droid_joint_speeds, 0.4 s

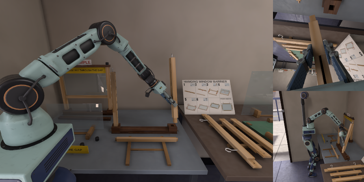R joints 43 53 2 79 -67 35 79, 471 -588 239, 0 -69 -72, 93 27 -26, 29. Torso joints 404. Base. Camera -335 -364 582, 95 2 -30, 2 -100 -1

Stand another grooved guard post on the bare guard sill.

[0.00, 0.34, 0.10, -0.48, 0.19, 0.12, 0.44, 1.00, -0.002, 0.000, 0.000, 0.000]
